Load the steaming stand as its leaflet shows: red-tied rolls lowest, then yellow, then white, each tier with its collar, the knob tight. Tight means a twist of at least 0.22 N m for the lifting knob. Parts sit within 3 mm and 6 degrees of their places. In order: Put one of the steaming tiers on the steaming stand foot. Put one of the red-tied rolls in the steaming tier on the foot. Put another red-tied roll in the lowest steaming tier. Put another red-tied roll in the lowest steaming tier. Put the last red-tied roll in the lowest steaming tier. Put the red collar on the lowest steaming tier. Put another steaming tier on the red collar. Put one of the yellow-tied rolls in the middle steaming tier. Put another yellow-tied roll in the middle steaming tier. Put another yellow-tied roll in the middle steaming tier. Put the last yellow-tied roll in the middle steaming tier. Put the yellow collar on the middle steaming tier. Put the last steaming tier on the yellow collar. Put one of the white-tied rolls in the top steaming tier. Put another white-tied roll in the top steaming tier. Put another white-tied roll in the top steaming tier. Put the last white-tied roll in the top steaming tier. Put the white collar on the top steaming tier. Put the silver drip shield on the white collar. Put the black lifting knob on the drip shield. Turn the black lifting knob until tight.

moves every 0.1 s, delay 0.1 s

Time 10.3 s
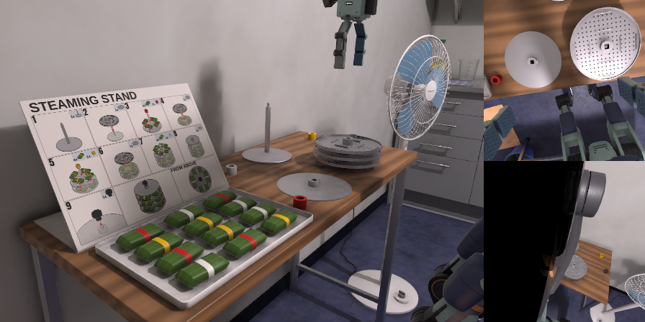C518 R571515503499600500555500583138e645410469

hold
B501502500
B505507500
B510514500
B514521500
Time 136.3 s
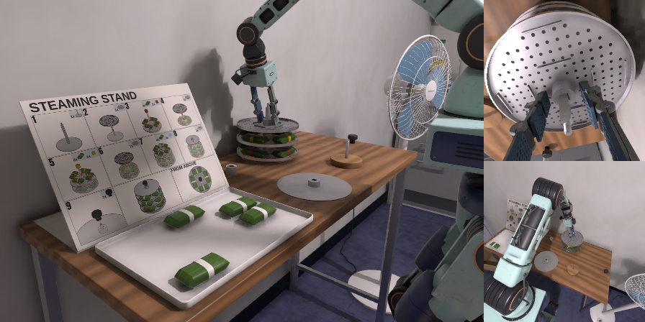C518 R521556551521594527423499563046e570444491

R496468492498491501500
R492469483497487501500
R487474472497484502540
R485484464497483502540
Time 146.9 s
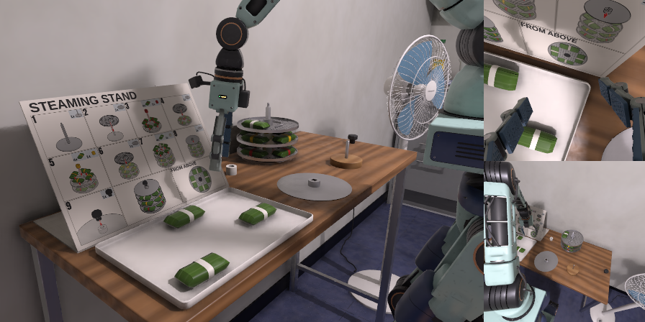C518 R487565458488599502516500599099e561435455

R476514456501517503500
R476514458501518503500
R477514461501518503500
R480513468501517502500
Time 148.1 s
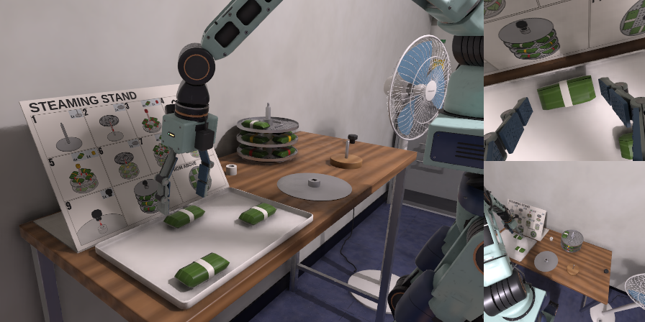C518 R471577430485598510561501579099e549452426

hold
R501507500
R501513500
R500518500
R499517500
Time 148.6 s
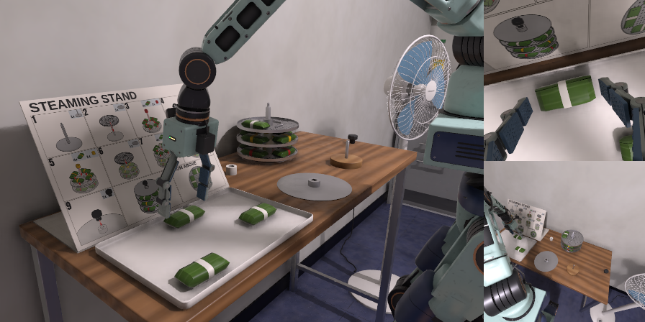C518 R471581430485598510561501579099e547455426

R500512500
R500506500
R500502500
hold
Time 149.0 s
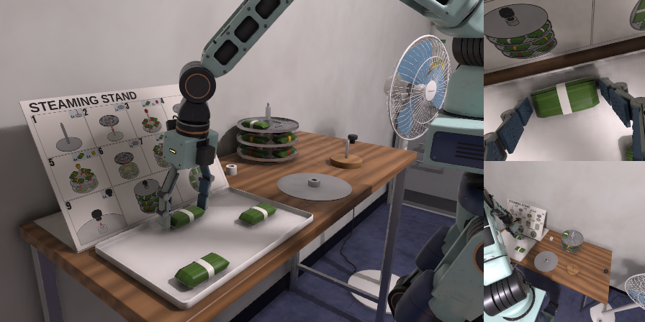C518 R471585430485598510561501579099e546457425

hold
R500500500500500500487
hold
hold
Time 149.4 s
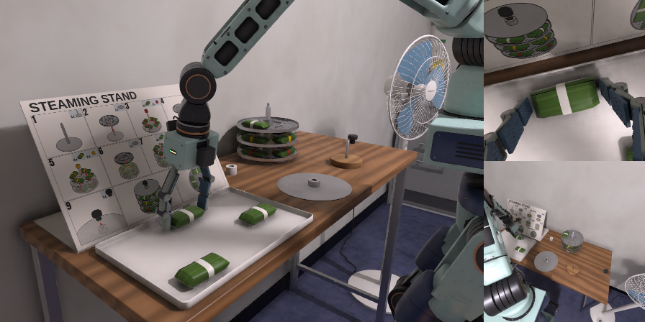C518 R471586430485598510561501579097e546457425

hold
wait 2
R500500500500500500495
hold
hold
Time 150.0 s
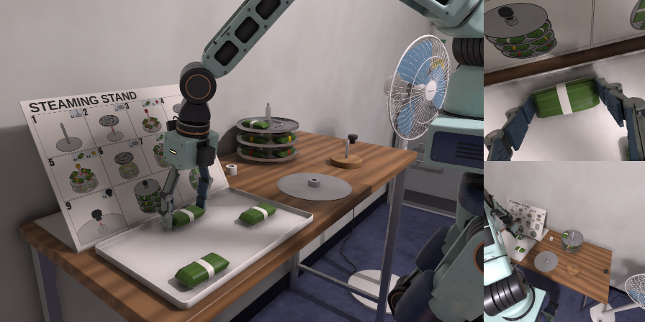C518 R471586430485598510561501579089e546457425

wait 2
R500493500
R500485500
R504474504
R510467511
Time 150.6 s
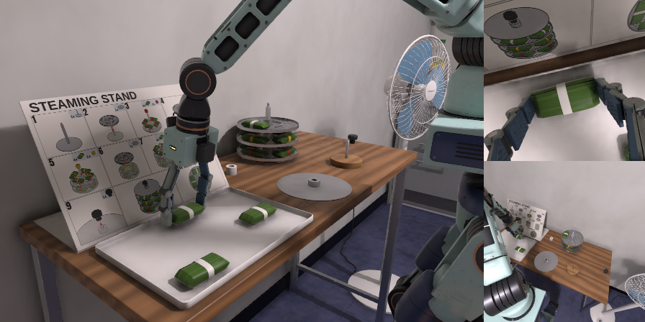C518 R471582430485598510561501579089e547455426

R516465523500501499500
R522467533
R523473540
R521477544
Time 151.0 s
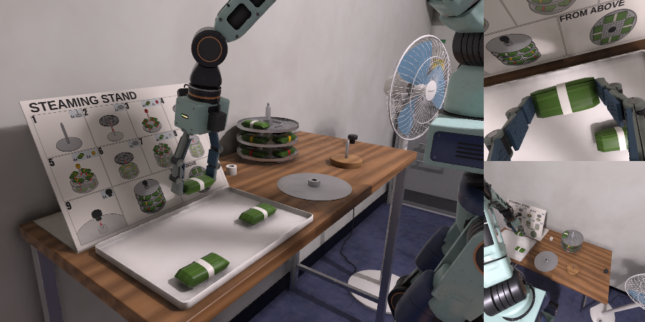C518 R478567441485598510561501579089e557439433

R519481547
R518483549
R516485550500501500500
R514486551
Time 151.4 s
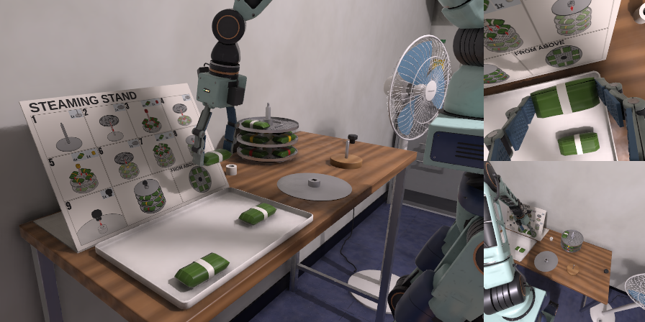C518 R487559462485598510562501579089e563432445

R513488550
R513489552
R512490553
R511491553501501499500
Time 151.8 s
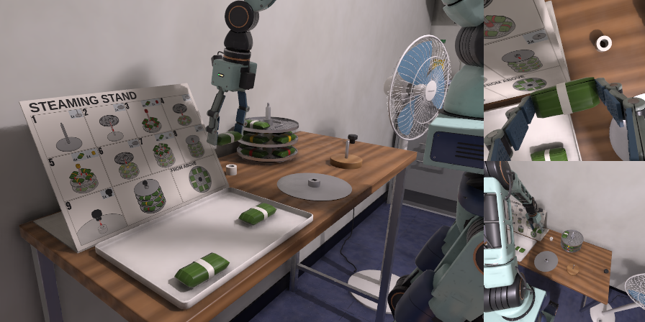C518 R492553484485598510562501578089e568429456

R510492552
R510493551
R511494553
R511494553
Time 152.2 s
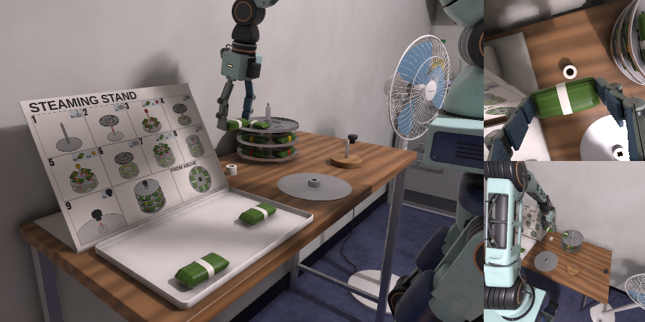C518 R497550507486598511563500578089e570430467

R511495554
R511496553
R511497553501501501500
R512498553
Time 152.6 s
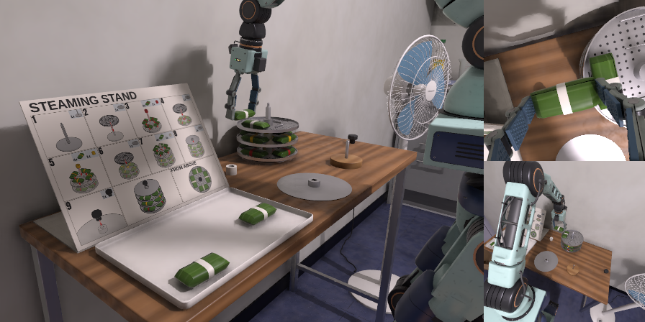C518 R501548531486598511563500578089e571434479

R512500553
R513503551
R512507546
R510509538
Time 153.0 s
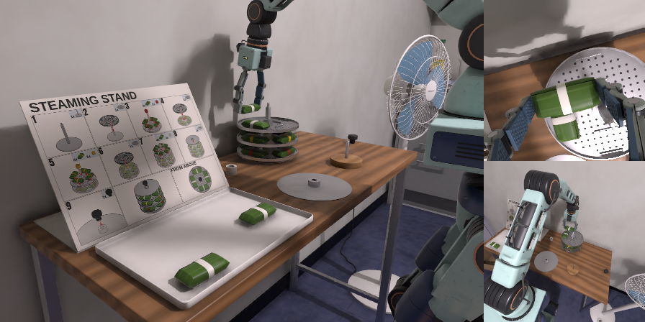C518 R506548551486598511563500577089e572440488

R507512523
R503513508
R500508501501501500500
hold
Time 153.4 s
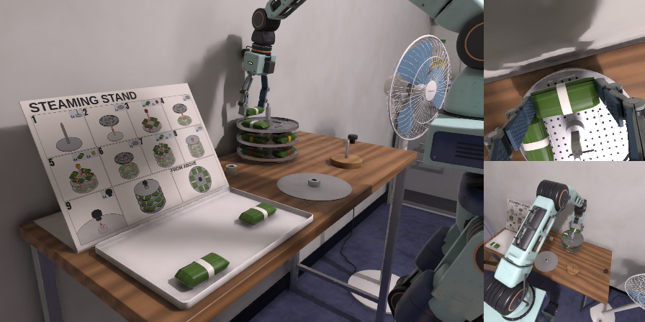C518 R509554562486598512564500577089e572446495

hold
hold
hold
R500505500
R500510500499500500500
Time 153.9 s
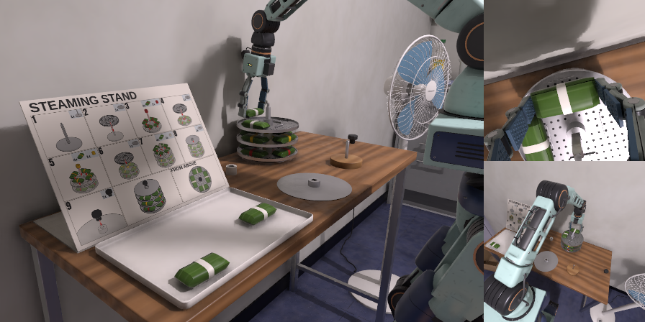C518 R509554562486598512564500577089e572446495

R500511500
R500508501
R500506500
R500504500500500500514
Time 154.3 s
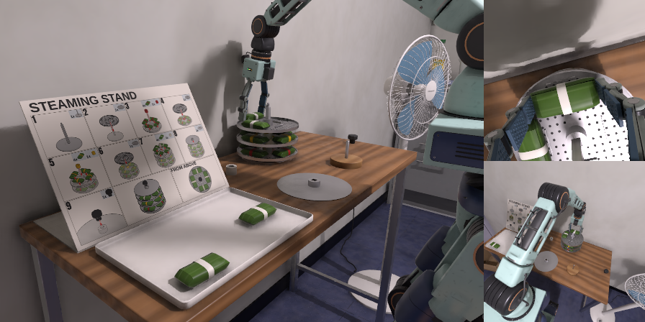C518 R509558562486598511564500577089e571448496

R500502500500500500506
hold
hold
hold
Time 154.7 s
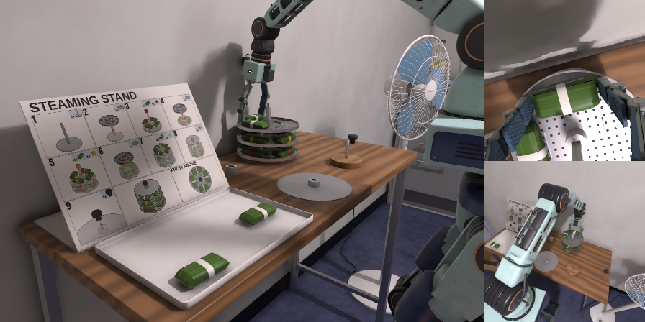C518 R509559562486598511564500577095e571449497

hold
R500493499
R499485499
R497479494
R494478486
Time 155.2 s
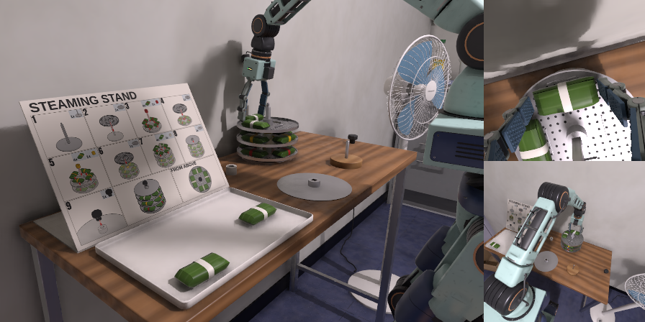C518 R509555561486598511564500577095e572446495

R490482471
R488489458500500500504
R489495450
R493499446
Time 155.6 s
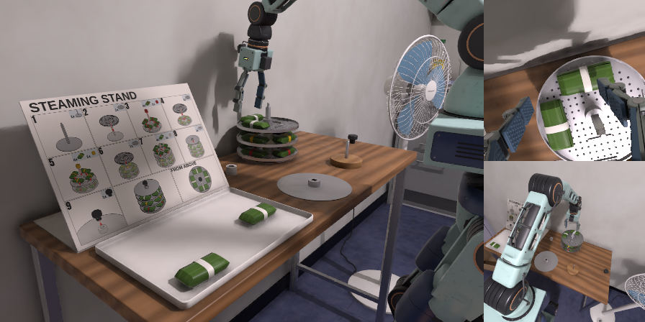C518 R505549550486598512564500577096e572440488

R497503446499500499500
R499505446498500498500
R501507446498500497500
R503508446498500497500
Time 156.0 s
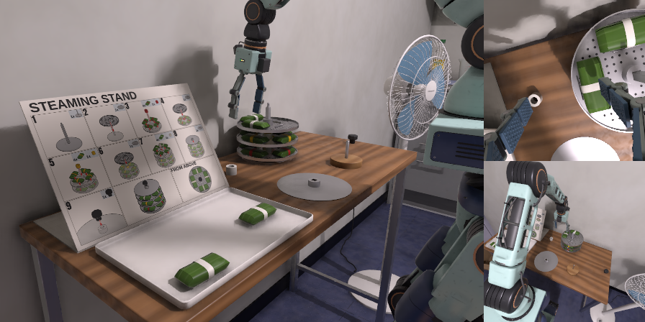C518 R503550523487599511564500577099e572431472

R504508447497500497500
R504509447497501497500
R505511447497501497500
R505511447497500497500
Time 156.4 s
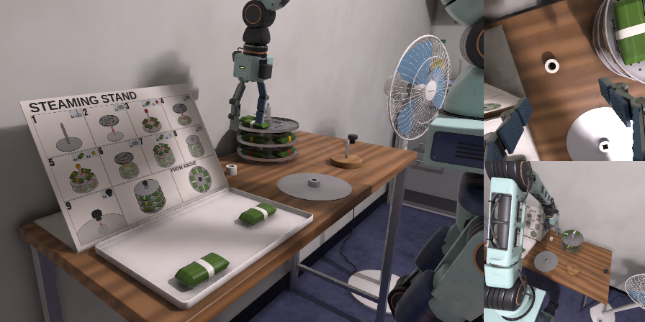C518 R505554500491599508565500576099e572428462

R506512446497500497500
R506513447497501497500
R505513448497501497500
R505514448497500497500
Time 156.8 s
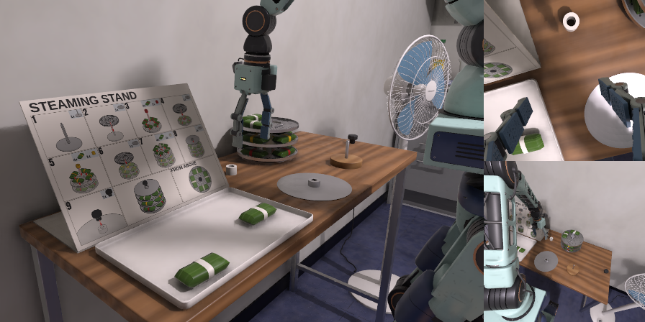C518 R508559477495600504566500575099e570427454

R505515447497500497500
R504516448
R503517448498500499500
R503518449
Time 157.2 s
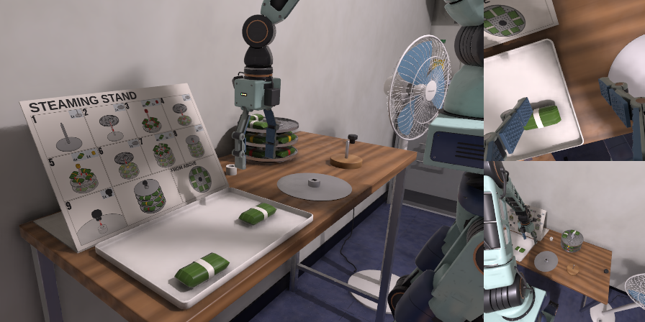C518 R510565457499600501566500575099e568428447

R502521453
R501522459
R501519474
R500514488
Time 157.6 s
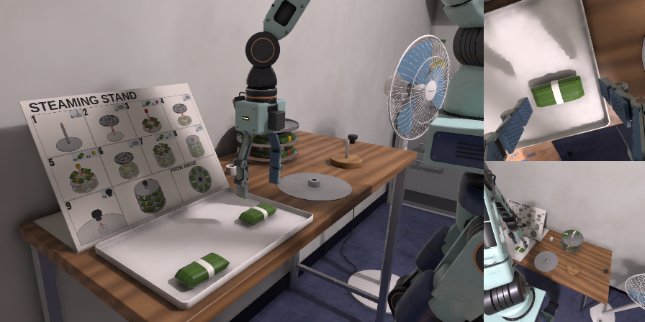C518 R511574436499600500566500575099e563432437

R500508497
hold
hold
hold
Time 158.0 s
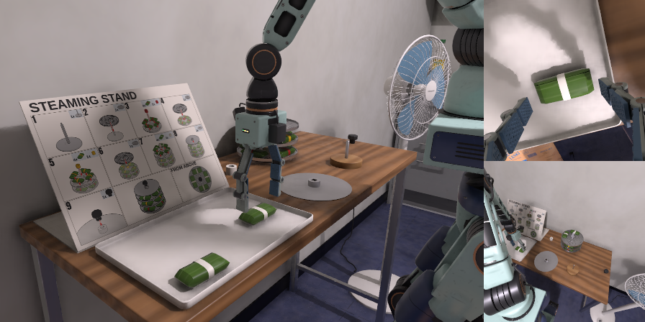C518 R511578433499600500566501575099e561435435

R500506500
R500513501
R500517501
R500517500
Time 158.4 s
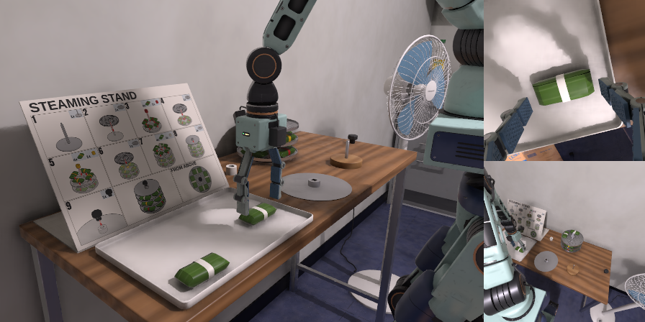C518 R511580433499600500566501575099e559436435

R500513500
R499507500
R500502500
hold
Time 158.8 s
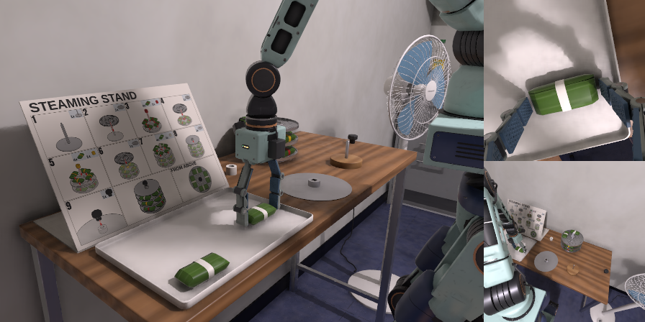C518 R511586433499600500566501575099e556440435

R500500500500500500487
R500500500
hold
hold
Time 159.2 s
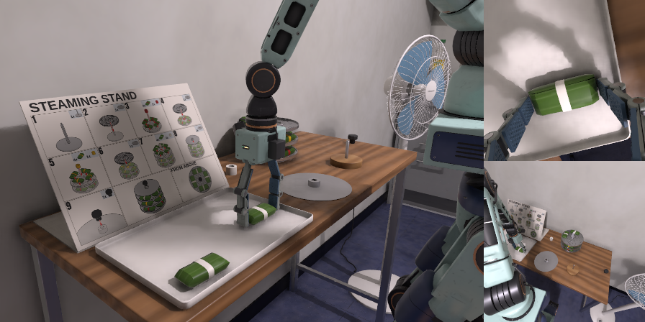C518 R511586433499600500566501575089e556440435

R500500500500500500495
hold
hold
R500493500
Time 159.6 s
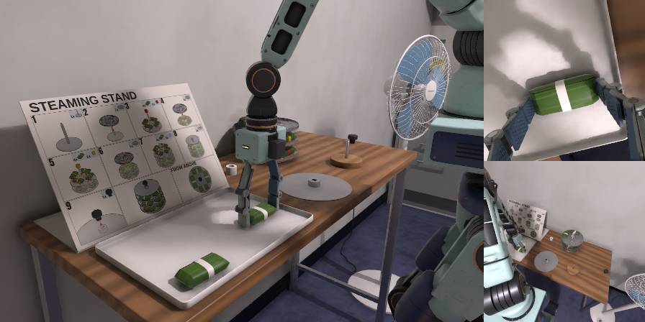C518 R511586433499600500566501575089e556440435

R500485501
R502478509
R505475519
R508475533
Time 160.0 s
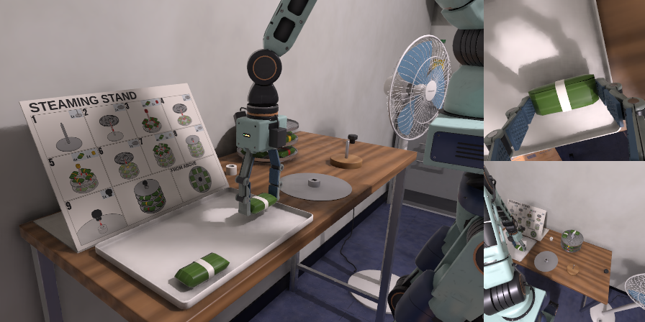C518 R512577437499600500566501575089e561434438

R510477544
R512480550500499499500
R513483551
R513484552
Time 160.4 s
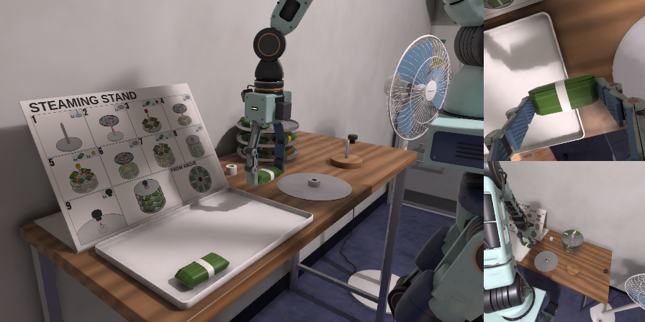C518 R516568458499600500565501576089e569427450

R512485551
R512485553
R512486553
R513487554
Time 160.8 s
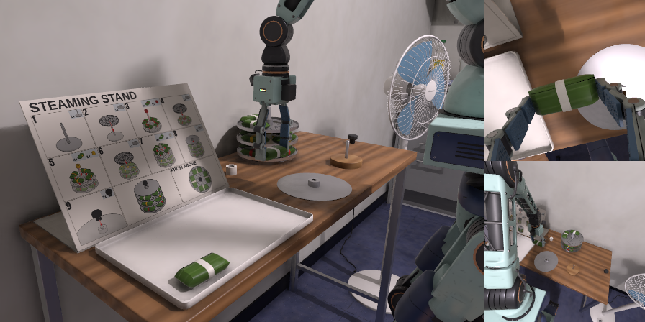C518 R522562481499600500565501576089e575425460

R513487553
R512487553501499500500
R512488553
R513490553
